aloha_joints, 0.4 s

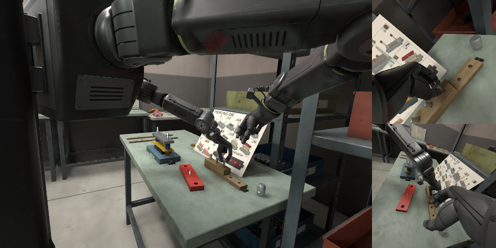R joints 99 83 -114 116 112 -40 -9, 424 -259 230, -21 31 -93, 82 57 0, 40, tips 12 13 105, 20 65 106, 5 66 106, -8 34 55, -17 33 50. L joints 73 -2 -107 61 51 -39 52, 567 -130 79, 0 0 -100, -83 56 0, 7, tips 12 -30 105, 21 -49 106, 6 -50 105, -8 -34 52, -18 -33 48. Torso joints 830. Base. Camera -130 -477 372, 76 63 -18, 64 -77 4
[1.270, -0.028, -1.865, 1.069, 0.886, -0.685, 0.910, 0.08, 0.012, -0.030, 0.105, 0.021, -0.049, 0.106, 0.006, -0.050, 0.105, -0.008, -0.034, 0.052, -0.018, -0.033, 0.048, 1.721, 1.441, -1.998, 2.033, 1.954, -0.693, -0.162, 0.49, 0.012, 0.013, 0.105, 0.020, 0.065, 0.106, 0.005, 0.066, 0.106, -0.008, 0.034, 0.055, -0.017, 0.033, 0.050, 0.830, 0.000, 0.000, 0.000]

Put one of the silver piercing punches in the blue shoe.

[1.416, 0.066, -1.795, 1.282, 0.967, -0.824, 0.910, 0.00, 0.014, -0.039, 0.102, 0.020, -0.043, 0.104, 0.005, -0.046, 0.104, -0.009, -0.035, 0.050, -0.017, -0.034, 0.046, 1.721, 1.441, -1.998, 2.034, 1.953, -0.692, -0.162, 0.50, 0.013, 0.012, 0.105, 0.020, 0.065, 0.106, 0.005, 0.066, 0.106, -0.008, 0.034, 0.055, -0.017, 0.033, 0.050, 0.830, 0.000, 0.000, 0.000]
